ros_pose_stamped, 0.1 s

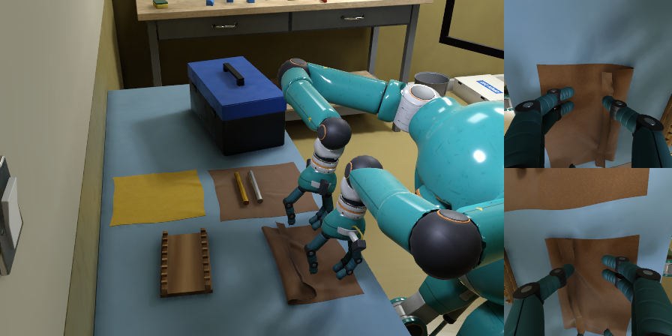R 430 -79 46, 25 0 -97, -97 0 -25, 40, tips 0 -29 145, 12 28 147, -12 28 146. L 426 92 43, 25 1 -97, 97 0 25, 40, tips 0 30 145, 12 -28 147, -12 -28 146. Base. Camera 736 892 788, -16 -85 -51, -98 19 0
right_pose: {position: {x: 0.4298, y: -0.0789, z: 0.0459}, orientation: {x: -0.702, y: 0.700, z: -0.090, w: 0.091}}
right_gripper: {position: 0.0400}
right_thumb: {thumb_x: 0.0000, thumb_y: -0.0290, thumb_z: 0.1453}
right_index: {index_x: 0.0115, index_y: 0.0279, index_z: 0.1468}
right_middle: {middle_x: -0.0115, middle_y: 0.0282, middle_z: 0.1464}
left_pose: {position: {x: 0.4257, y: 0.0921, z: 0.0427}, orientation: {x: 0.700, y: 0.703, z: 0.092, w: 0.088}}
left_gripper: {position: 0.0404}
left_thumb: {thumb_x: 0.0000, thumb_y: 0.0295, thumb_z: 0.1453}
left_index: {index_x: 0.0115, index_y: -0.0278, index_z: 0.1466}
left_middle: {middle_x: -0.0115, middle_y: -0.0282, middle_z: 0.1465}
base: {forward: 0.0000, left: 0.0000, turn_left: 0.000}

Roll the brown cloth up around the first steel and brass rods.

right_pose: {position: {x: 0.4151, y: -0.0789, z: 0.0474}, orientation: {x: -0.706, y: 0.704, z: -0.058, w: 0.059}}
right_gripper: {position: 0.0401}
right_thumb: {thumb_x: 0.0000, thumb_y: -0.0288, thumb_z: 0.1453}
right_index: {index_x: 0.0115, index_y: 0.0278, index_z: 0.1469}
right_middle: {middle_x: -0.0115, middle_y: 0.0283, middle_z: 0.1463}
left_pose: {position: {x: 0.4112, y: 0.0923, z: 0.0446}, orientation: {x: 0.703, y: 0.706, z: 0.061, w: 0.057}}
left_gripper: {position: 0.0409}
left_index: {index_x: 0.0115, index_y: -0.0277, index_z: 0.1467}
left_middle: {middle_x: -0.0115, middle_y: -0.0288, middle_z: 0.1467}
